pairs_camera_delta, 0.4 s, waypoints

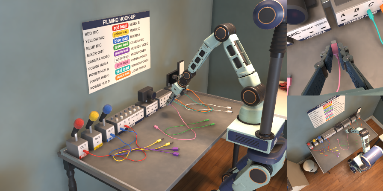R 174 45 1964, -38 64 67, 68 -30 67, 16. Base. Camera 899, -3 -92 -39

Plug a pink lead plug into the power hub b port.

position x=+19 y=-7 z=+94 rotation rx=+1.2 ry=-5.2 rz=+0.2 grip=-15
